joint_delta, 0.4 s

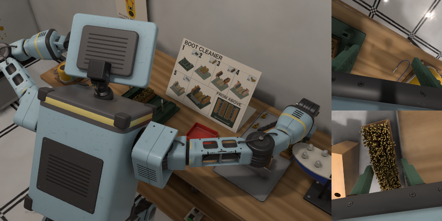R joints 125 69 -97 52 -85 85 -4, 516 -672 794, 2 1 -100, -24 -97 -1, 58. L joints 153 68 -93 134 -66 99 -112, 359 281 947, -1 0 -100, 0 100 0, 110. Torso joints 290. Base. Camera -525 -587 1955, 62 31 -72, 43 -90 -3

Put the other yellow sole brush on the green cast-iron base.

R493503500503503492500500
